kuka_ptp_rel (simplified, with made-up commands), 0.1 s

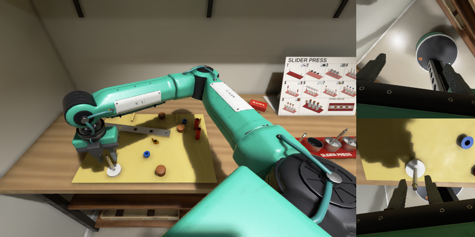R joints 88 25 -85 112 -91 94 -68, 489 -34 98, 1 1 -100, -43 -90 -1, 34. L joints 7 122 23 126 133 -93 42, 350 353 328, 0 0 -100, 0 -100 0, 110. Torso joints 609. Base. Head -37 42. Camera 121 -49 528, 59 -45 -66, -61 -80 0

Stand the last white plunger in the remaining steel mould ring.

R: PTP_REL {A1 -0.68, A2 0.14, A3 -0.51, A4 -0.02, A5 -0.87, A6 -0.53, A7 -0.18}
